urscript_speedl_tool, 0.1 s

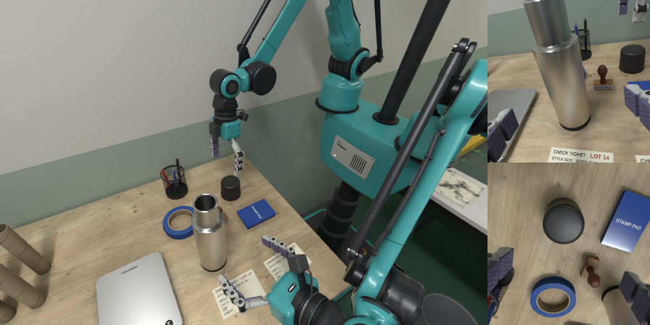R -51 489 561, -2 99 -12, 60 -8 -80, 116. L 5 484 248, -65 32 69, 73 -1 69, 116. Camera 645, 1 65 76, 100 -1 0

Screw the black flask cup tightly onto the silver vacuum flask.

speedl(in_tool([0.042, -0.012, 0.096, 0.12, 0.19, -0.51]), a=5) # right
rq_move(0) # right
speedl(in_tool([-0.039, -0.016, 0.082, -0.03, 0.01, 0.03]), a=5) # left
rq_move(0) # left
